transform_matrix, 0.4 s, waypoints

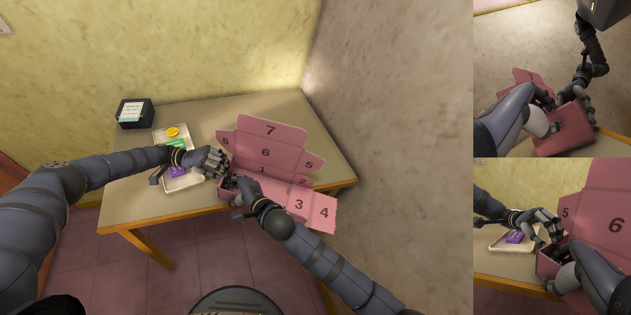R 449 48 832, 22 57 -79, 94 10 33, 36, tips 17 20 125, 20 71 125, 4 71 125, -13 68 121, -27 71 110. L 487 69 880, -19 -85 -49, 8 49 -87, 23, tips 14 -22 124, 20 -58 123, 4 -62 124, -12 -61 122, -28 -62 109. Base. Head 3 52. Camera 125 5 1442, 61 4 -79, 6 -100 0
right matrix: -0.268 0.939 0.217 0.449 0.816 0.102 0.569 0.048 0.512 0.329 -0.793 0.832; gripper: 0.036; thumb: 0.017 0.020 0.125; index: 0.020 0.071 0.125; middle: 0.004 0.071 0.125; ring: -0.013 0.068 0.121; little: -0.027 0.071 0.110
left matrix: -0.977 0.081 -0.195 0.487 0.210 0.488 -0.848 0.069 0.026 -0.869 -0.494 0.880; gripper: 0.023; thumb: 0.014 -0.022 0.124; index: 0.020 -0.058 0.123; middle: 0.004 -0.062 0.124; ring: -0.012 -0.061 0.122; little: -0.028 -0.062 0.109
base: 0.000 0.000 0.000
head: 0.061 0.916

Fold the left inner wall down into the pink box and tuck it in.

right matrix: -0.273 0.938 0.212 0.449 0.818 0.110 0.565 0.051 0.507 0.328 -0.797 0.831; thumb: 0.015 0.021 0.125; index: 0.021 0.075 0.126; middle: 0.004 0.070 0.125; ring: -0.013 0.069 0.121; little: -0.027 0.070 0.110
left matrix: -0.978 0.089 -0.190 0.487 0.209 0.492 -0.845 0.066 0.018 -0.866 -0.500 0.873; gripper: 0.004; thumb: 0.016 -0.043 0.119; index: 0.021 -0.051 0.122; middle: 0.004 -0.056 0.123; ring: -0.012 -0.058 0.121; little: -0.028 -0.058 0.109
